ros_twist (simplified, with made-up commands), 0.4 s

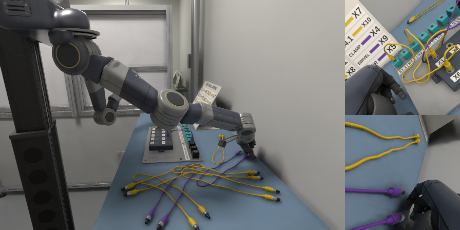R 720 -247 4, 47 -15 -87, 31 95 0, 16, tips 17 25 106, 17 69 108, 6 43 74, -10 40 66, -22 39 60. L 420 292 118, 0 0 -100, -91 42 0, 13, tips 15 -27 125, 15 -66 125, 6 -44 75, -10 -40 66, -22 -39 59. Base. Camera 128 -837 405, 35 90 -26, 93 -36 -1

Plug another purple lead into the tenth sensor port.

right_twist: {linear: {x: -0.006, y: -0.001, z: -0.015}, angular: {x: 0.00, y: 0.00, z: 0.00}}
right_gripper: {position: 0.016}
right_thumb: {thumb_x: 0.000, thumb_y: 0.000, thumb_z: 0.000}
right_index: {index_x: 0.000, index_y: 0.000, index_z: 0.000}
right_middle: {middle_x: 0.000, middle_y: 0.000, middle_z: 0.000}
right_ring: {ring_x: 0.000, ring_y: 0.000, ring_z: 0.000}
right_little: {little_x: 0.000, little_y: 0.000, little_z: 0.000}
left_twist: {linear: {x: 0.000, y: 0.000, z: 0.000}, angular: {x: 0.00, y: 0.00, z: 0.00}}
left_gripper: {position: 0.013}
left_thumb: {thumb_x: 0.000, thumb_y: 0.000, thumb_z: 0.000}
left_index: {index_x: 0.000, index_y: 0.000, index_z: 0.000}
left_middle: {middle_x: 0.000, middle_y: 0.000, middle_z: 0.000}
left_ring: {ring_x: 0.000, ring_y: 0.000, ring_z: 0.000}
left_little: {little_x: 0.000, little_y: 0.000, little_z: 0.000}
cmd_vel: {linear: {x: 0.000, y: 0.000}, angular: {z: 0.000}}
